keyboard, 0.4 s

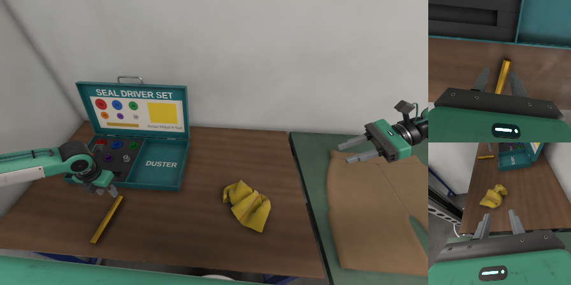R 392 423 348, -82 57 0, 0 0 100, 40. L -384 611 320, 0 100 1, 98 0 -18, 44. Base. Head 5 47. Camera 683, 0 73 68, 100 0 0

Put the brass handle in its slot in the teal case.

L> d1 f17 s67 e2
